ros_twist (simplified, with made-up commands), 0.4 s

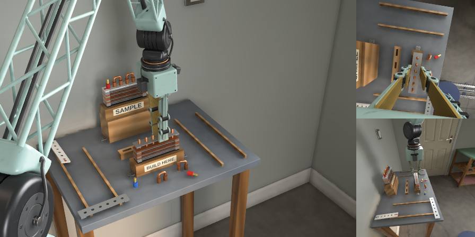R 555 -559 932, -1 -1 -100, -100 0 1, 31. Base. Camera -597 18 1795, 74 -41 -53, -49 -87 -1

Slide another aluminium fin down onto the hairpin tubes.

twist: {linear: {x: -0.002, y: 0.002, z: -0.026}, angular: {x: 0.00, y: 0.00, z: 0.00}}
gripper: {position: 0.022}
cmd_vel: {linear: {x: 0.000, y: 0.000}, angular: {z: 0.000}}
